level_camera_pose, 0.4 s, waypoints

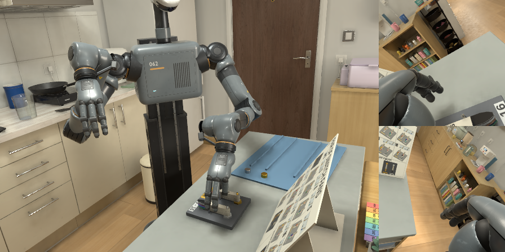R -283 272 807, 0 100 0, 28 0 -96, 96, tips 17 -13 122, 29 106 123, 6 107 125, -18 107 121. L 44 517 771, -4 100 -1, 30 2 96, 96, tips 17 12 122, 29 -106 123, 6 -103 124, -13 -40 66. Base. Camera 596, -3 34 94, 100 7 0
R429568452500600500528500404096t500500500i500500500m500500500r500500500 L511629443496600499530502596096t500500500i500500500m500500500r500500500 B500500500

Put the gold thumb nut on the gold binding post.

L512628444496600499530502596092t500490502i499508502m500502501
